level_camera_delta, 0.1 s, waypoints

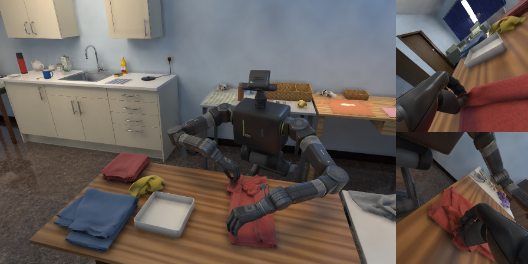R 159 790 1121, 11 99 -2, 98 -11 -15, 0, tips 16 45 121, 21 59 125, 5 55 124, -12 53 121, -28 55 109. L 127 795 788, -37 93 -5, 92 38 12, 0, tips 15 -42 123, 20 -57 125, 4 -56 125, -13 -51 122, -27 -53 109. Base. Camera 843, -1 42 91, 100 2 0

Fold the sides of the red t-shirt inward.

R502495500501500503500t501510496i499489496m500497499r500500500l500500500 L500500499500500500500t502485494i500511496m500506497r500500500l500500500 B500500500
